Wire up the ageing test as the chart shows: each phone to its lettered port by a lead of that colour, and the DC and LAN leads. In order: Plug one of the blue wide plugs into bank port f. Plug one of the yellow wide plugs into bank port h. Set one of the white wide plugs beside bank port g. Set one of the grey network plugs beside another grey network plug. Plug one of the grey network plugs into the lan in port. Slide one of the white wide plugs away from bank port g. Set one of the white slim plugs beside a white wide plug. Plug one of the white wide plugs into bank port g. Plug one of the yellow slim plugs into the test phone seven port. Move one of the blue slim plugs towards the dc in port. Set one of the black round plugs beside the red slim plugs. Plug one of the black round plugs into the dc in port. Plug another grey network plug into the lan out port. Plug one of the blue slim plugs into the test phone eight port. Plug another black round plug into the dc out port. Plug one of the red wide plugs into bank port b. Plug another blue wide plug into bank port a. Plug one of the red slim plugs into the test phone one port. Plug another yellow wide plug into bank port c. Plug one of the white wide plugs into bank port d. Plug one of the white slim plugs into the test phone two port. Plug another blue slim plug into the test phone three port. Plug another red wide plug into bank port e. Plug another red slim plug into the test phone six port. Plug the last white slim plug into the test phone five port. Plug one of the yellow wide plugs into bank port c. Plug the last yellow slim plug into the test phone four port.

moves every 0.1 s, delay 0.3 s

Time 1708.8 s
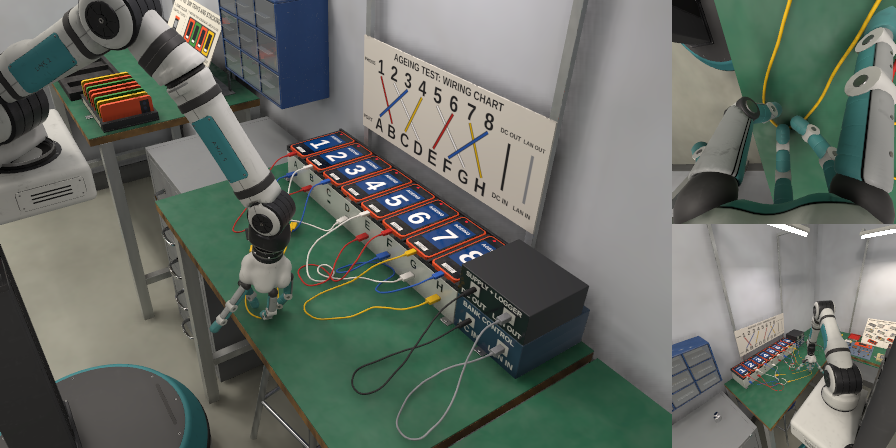C535 R463712481485598509585517450017t500483647i609465633m511513646r490512646l391464633e417566493

Rm499503501
Rr495509504
R500501496
R501501492m498503501
R502501488m498504501r494510504
R502501487
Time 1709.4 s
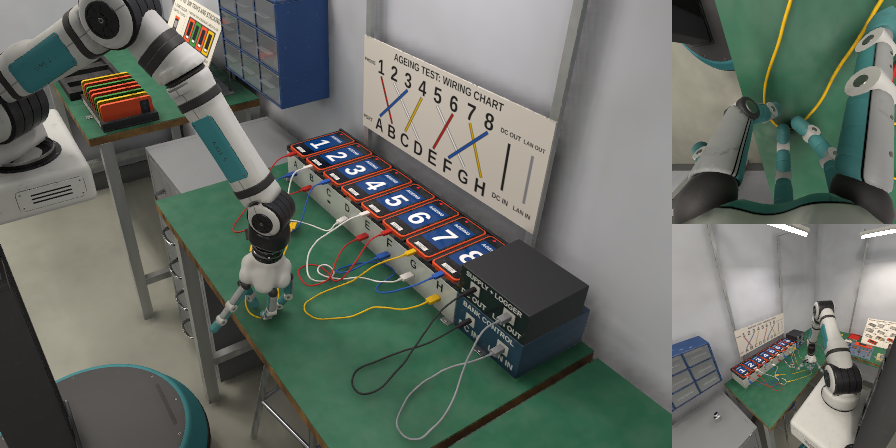C535 R463712481485598509585517450017t500483647i609465633m511513646r490512646l391464633e417566493

R501501487r494510504
R501501487
R502501488
R501501490m499503501r493509504
R500501493
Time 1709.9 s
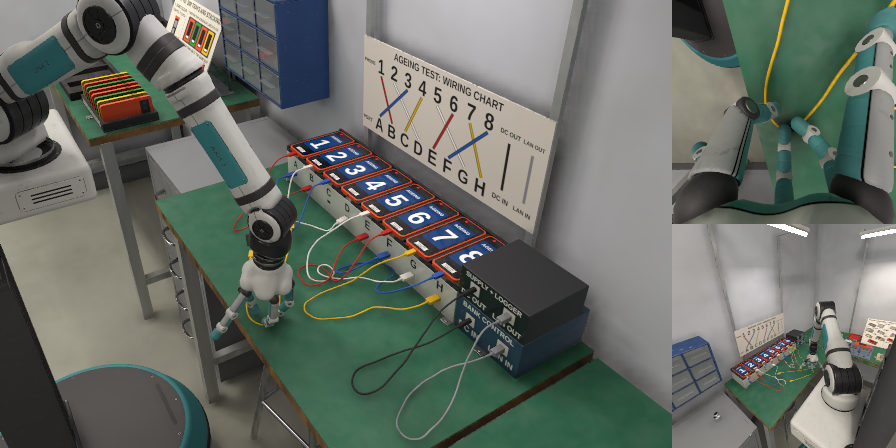C535 R464711475485598509585518451018t500483647i609465633m510514646r491514646l391464633e417567490

hold
hold
hold
Rr492509505
hold
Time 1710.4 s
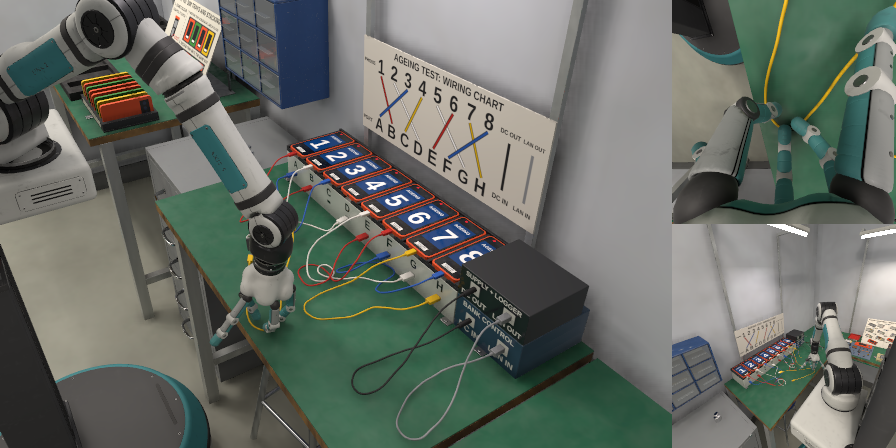C535 R464711472485598509585517451019t500483647i609465633m510514646r491514646l391464633e417568488

R499499500m499502502
R499497501
R499491503500502501500t500499500m500503501r491509504
R499483506501505501500m501501500
R499477510502509502500t500498500m502500499r496503500
R499474513503513504500m502499499r504496497
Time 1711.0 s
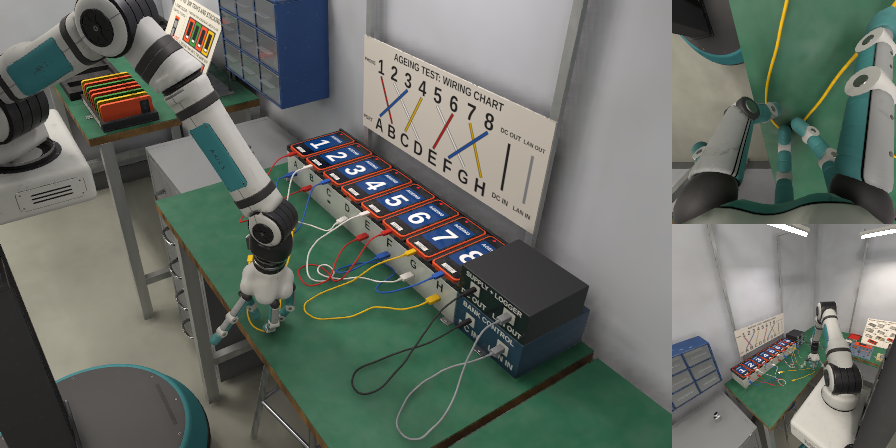C535 R464711472485598509585518450023t500483647i609465633m509516648r488518649l391464633e416568488

R499476516505516505500t500498500m502500499r505494497
R501480520506517505500r505495497
R501486523506517505500
R502488524506517504500t500499500
R502490525507517504500m501501500
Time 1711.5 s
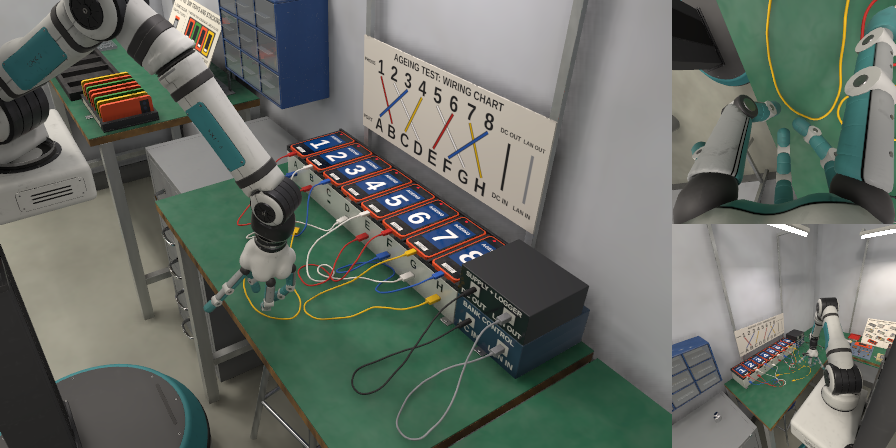C535 R464699479482597518571526434026t500480647i609465633m511516647r486519648l391464633e413562490

R502490525507518504500
R502490524507518504500t500499500r499501500
R502490524507517504500
R502492526507517503500
R502495528507517502500
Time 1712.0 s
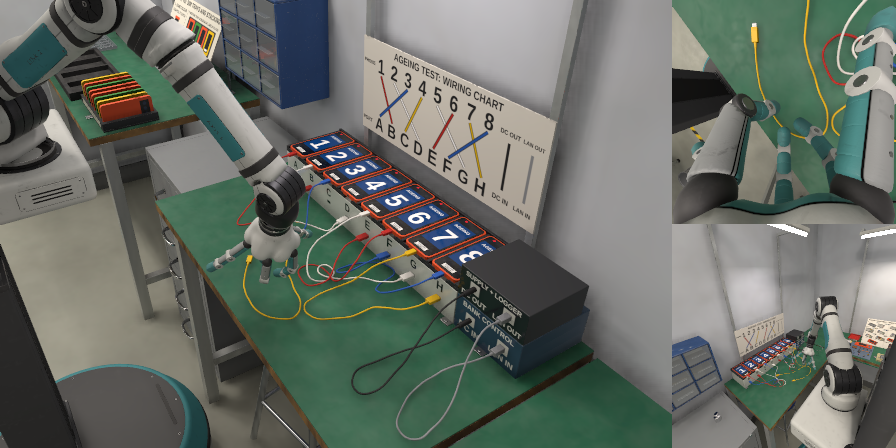C535 R466693493483592535544539419026t500479647i609465633m512517647r488517647l391464633e412560493

R502498530507517501500m501501500
R502500531508518501500
R502501532508518500500
R502501532507517499500
R502501532507517500500t500499500
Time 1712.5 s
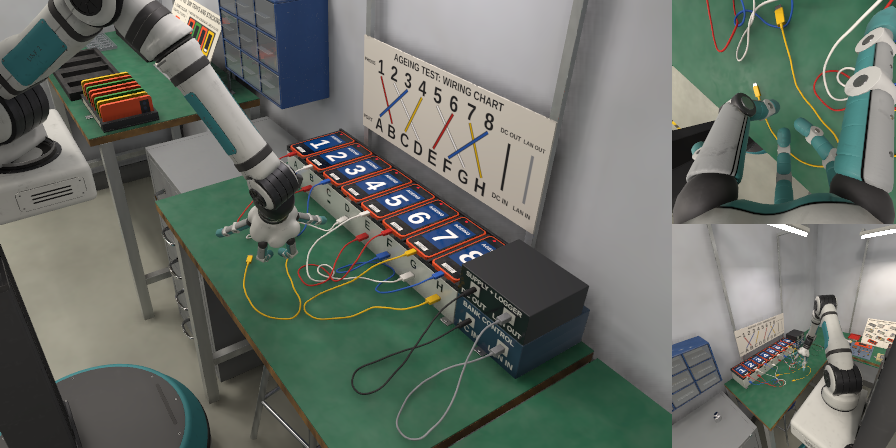C535 R468691509493586550514551415028t500478647i609465633m513518647r487518647l391464633e411558495

R502501531507517500500
R501501526506514499500
R500501519505510499500
R500500510503506500500
R499500504
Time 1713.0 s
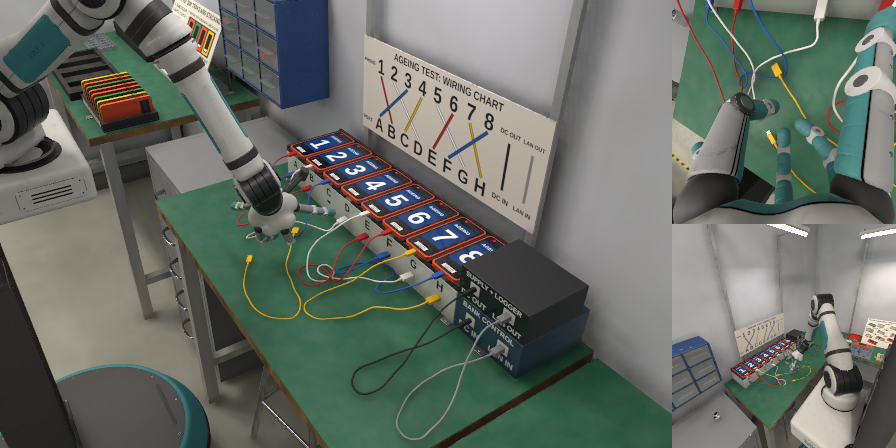C535 R471691526510579561488561422029t500477647i609465633m513518647r487518647l391464633e411556500

R499499501
hold
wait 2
R500503504
R502507509500501500500
R503512516500502500500
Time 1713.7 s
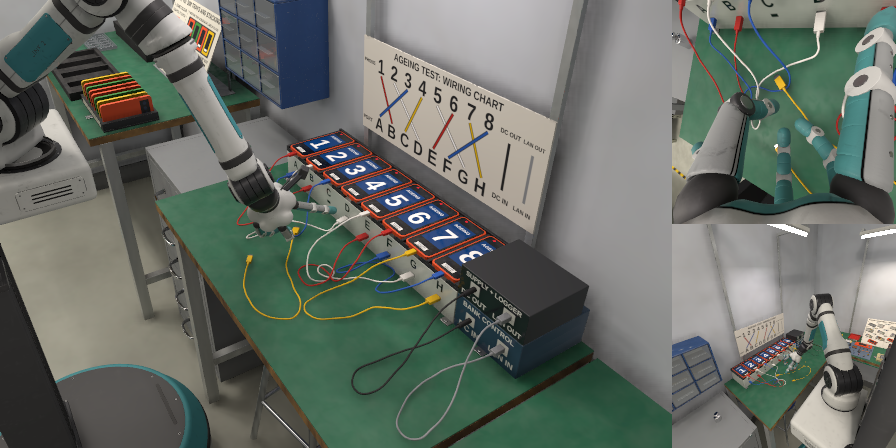C535 R471692530515577562482564425029t500477647i609465633m513518647r487518647l391464633e411556501

R504515521499503500500
R504518523499503500500
R504517521499502500500
R503516515
R502514510500501499500t500501500m500499500
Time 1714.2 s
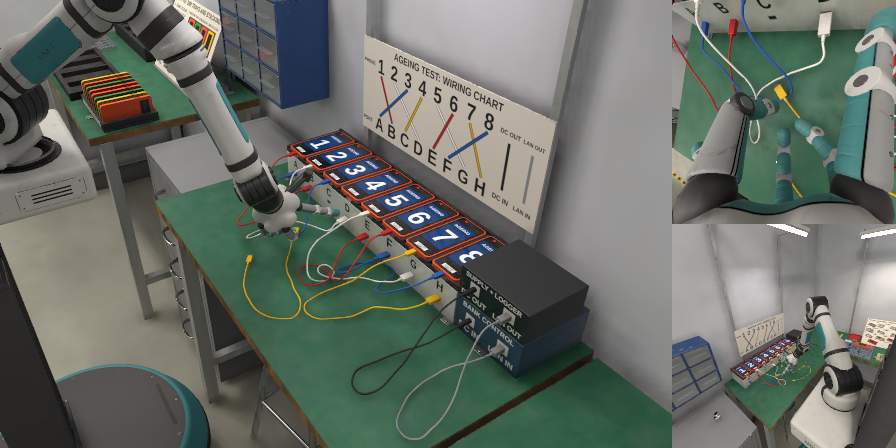C535 R473697537516577562480564425029t500477647i609465633m513518647r487518647l391464633e415559505

R501511506
R500506504
hold
R499500500
hold
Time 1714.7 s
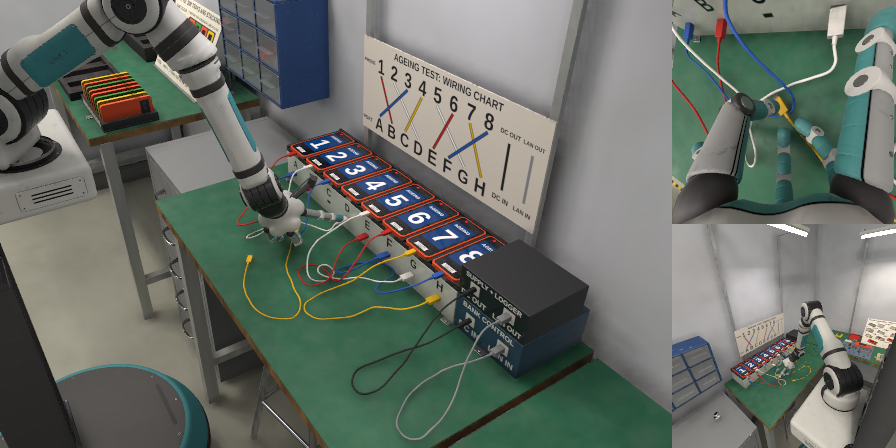C535 R475706544518578561478563425029t500478647i609465633m513518647r487518647l391464633e420565509

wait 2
R499501500m499500500r500499500
R499504501t500501500r501499500
R500506502
R500507503t500502500m499499500r501499500
R499505502t500503499i503499497m498497499r502498499l497499497
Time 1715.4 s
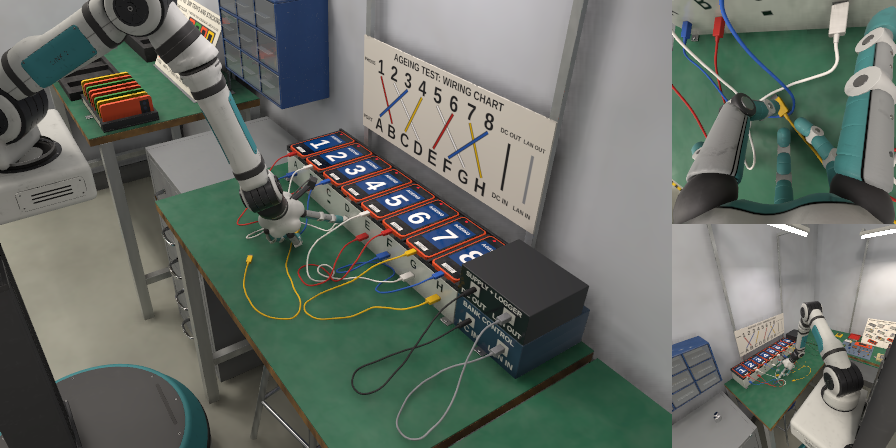C535 R475707545518578561478563426028t500478647i609465633m513518647r487518647l391464633e420566510

R499503501t500502500i504499496m499498500r501499500l496499496
Rt500502499i503499497m499498499r501498499l497499497
R499501500t500505498i501500499m498496498r503496498l499500499
R499502500t500507496i497501502m497495497r504495497l503501503
R499502499t500504499i495502504m498497499r502497499l505502504
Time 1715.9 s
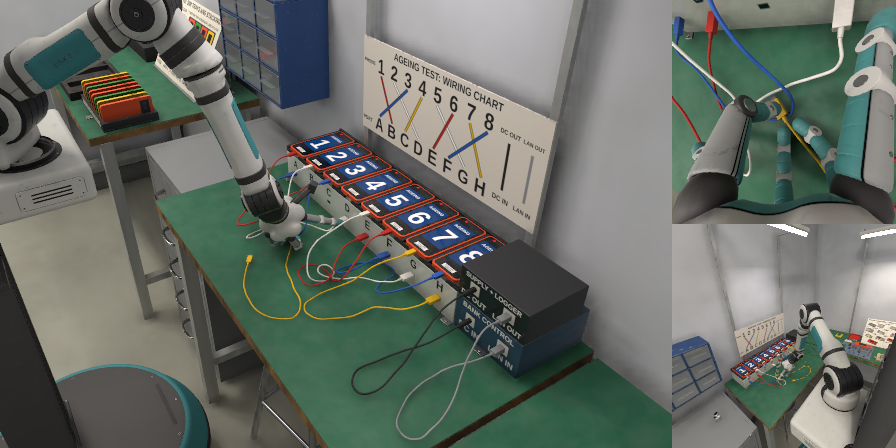C535 R475710546518578561478563426022t500481646i609465633m511515646r489516646l391464633e422569510

R499501498t500503499i496501503m498498499r502498499l505502504
R499501498t500495503i509497492m501503502r498503502l493498493
R498501498t500498502m500501502r500501502l491497492
R498502498t500501502m499500502r501500502
R498502498r501500502
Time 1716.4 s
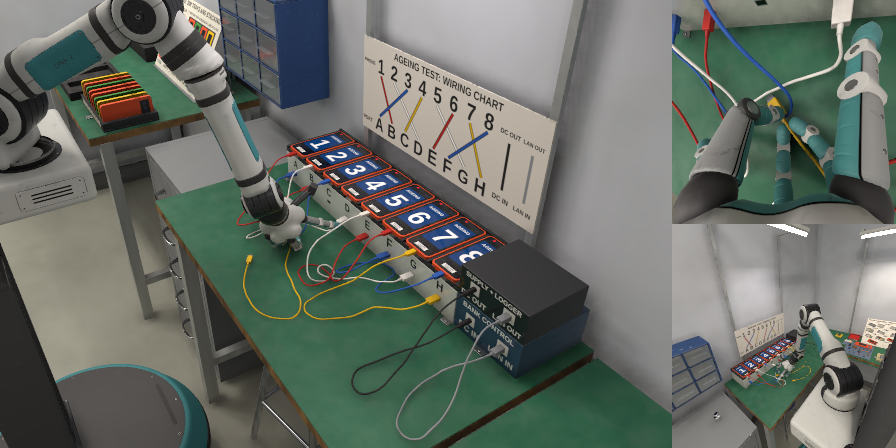C535 R475711545518578561478563426011t500488644i601467639m509511644r491511644l396466637e422569510

R498502498t500504501m498500502r502500502
R499502499t500501499m499502501r501502501
Rt500505497i502499498m497500499r503500499l503501503
Rt500508496i498501502m495498498r505498498l506502505
Ri495502504l506502505
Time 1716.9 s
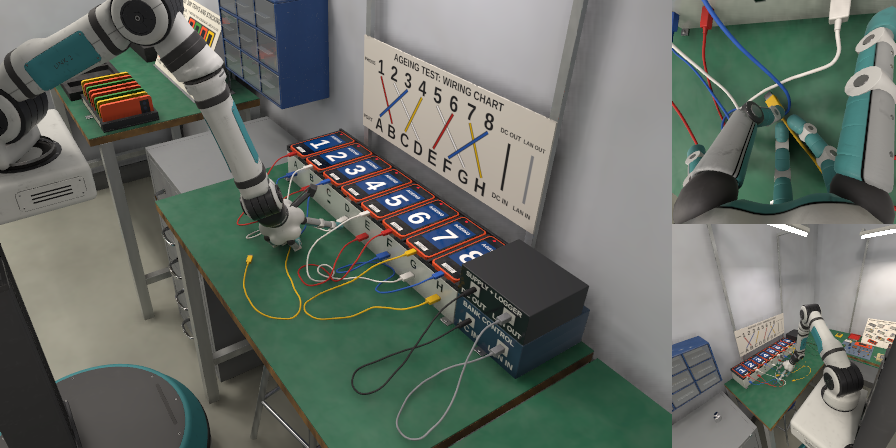C535 R475712545518577561479563426007t500488647i609465633m509507645r491507645l387464629e422570509

Rt500502500i495502504m497500500r504500500l506502505
Rt500501499i497501502l506502505
Ri497501502m497500499r504500499l506502505
R498498500t500502499i497501502l505501504
R498496500i497501502l502501501
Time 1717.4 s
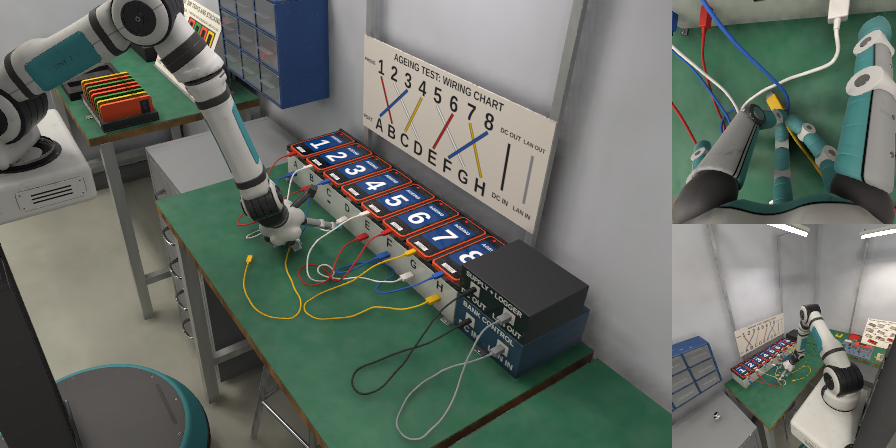C535 R475712545518577561478563426002t500492645i604467637m508506645r492506645l394466635e423570509

R498492499i497501502l499500499
R498489498
R497488497i498500501l501500501
R497489497t500501499i498500501m496499498r504499498l503501502
R497494498t500502499i497501502m495498498r504498498
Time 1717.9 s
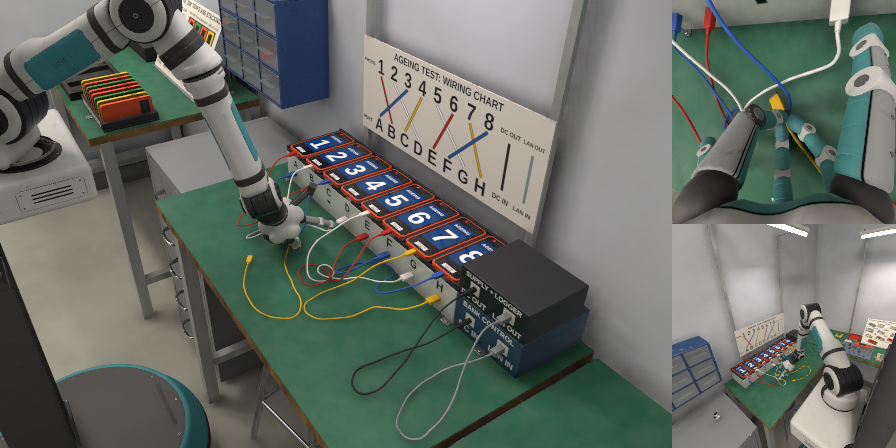C535 R474710544518578561478563426002t500494644i600468639m508507645r492507645l399467639e422569509

Rt500503499i496501502r505498498
Rt500501500m497499499r503499499l502500501
Ri499500500m497499499
Ri502500499m496499499r504499499
hold
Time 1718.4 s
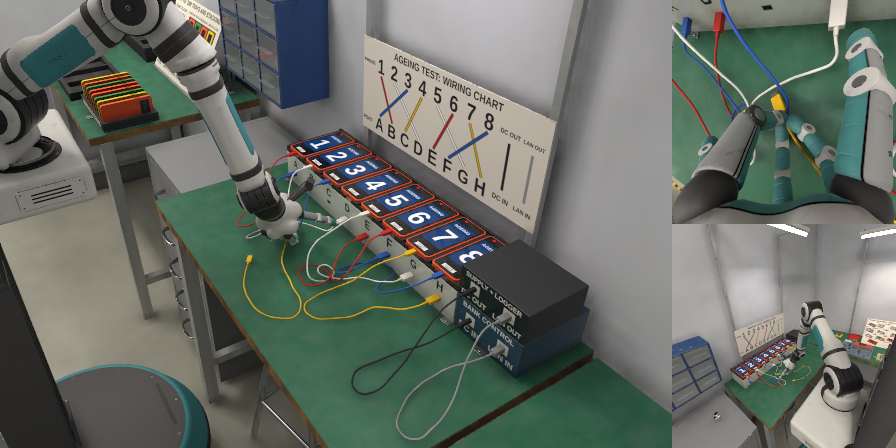C535 R474707543518578561478563426001t500495644i596469642m507507645r492506645l401468640e420566509

Rt500501499m496498498r504498498
Rt500502498i499500501m495497497r505497497l502501501
Rt500503498i496501502l503501501
Rt500496503i516495488m498502501r502501501l484495488
Rt500499503m497499501r504499501
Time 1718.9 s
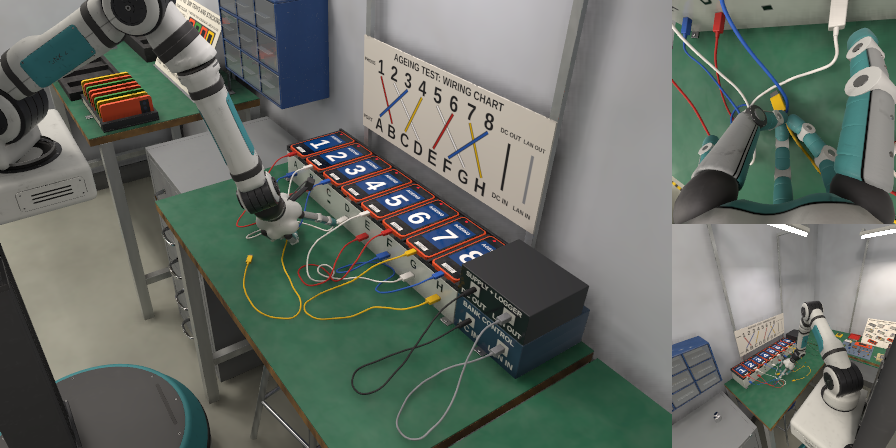C535 R474707543518578561478563426001t500494644i597469641m508507646r492506646l403468641e420566509

R499498499t500500503
R497496497t500503501i505498495m494496502r506495502
R494494495t500505500m493495501r507495500
R492495493500498500500t500506501m492493499r507493498
R494498495t500506500r507494496
